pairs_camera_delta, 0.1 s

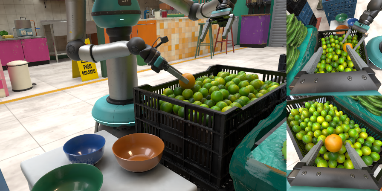R 163 -70 890, 83 53 19, 1 32 -95, 80. L 272 -228 855, -42 82 -39, -74 -6 67, 80. Camera 783, -5 -95 -31

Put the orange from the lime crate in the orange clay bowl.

R: position x=+14 y=+13 z=+4 rotation rx=-0.1 ry=-0.5 rz=-0.1 grip=-3 | L: position x=+0 y=+0 z=+0
